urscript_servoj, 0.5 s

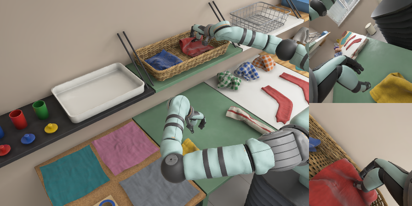R joints 93 28 -54 56 45 -66 72, 767 -55 395, 53 2 -85, 85 3 53, 0, tips 11 28 104, 15 41 105, 2 39 106. L joints 51 63 -44 105 125 -81 -28, 447 184 162, 0 0 -100, 4 100 0, 34, tips 13 -16 104, 18 -63 106, 4 -63 106. Torso joints 236. Base. Camera -146 796 1028, 64 -42 -65, -58 -81 -4
servoj([1.6298, 0.4803, -0.9391, 0.9843, 0.7834, -1.1472, 1.2572]) # right
rq_move(255) # right
set_thumb([0.011, 0.028, 0.104]) # right
set_index([0.015, 0.041, 0.105]) # right
set_middle([0.002, 0.039, 0.106]) # right
servoj([0.8906, 1.0993, -0.7606, 1.8313, 2.1805, -1.4062, -0.4813]) # left
rq_move(147) # left
set_thumb([0.013, -0.016, 0.104]) # left
set_index([0.018, -0.063, 0.106]) # left
set_middle([0.004, -0.063, 0.106]) # left
set_torso([0.236])
set_base([0.000, 0.000, 0.0000])

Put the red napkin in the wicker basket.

servoj([1.6132, 0.4676, -0.9512, 0.9609, 0.7264, -1.0926, 1.2709]) # right
set_thumb([0.014, 0.044, 0.098]) # right
set_index([0.016, 0.029, 0.100]) # right
set_middle([0.004, 0.032, 0.102]) # right
rq_move(148) # left
set_thumb([0.013, -0.016, 0.105]) # left
set_base([0.000, 0.000, -0.0001])
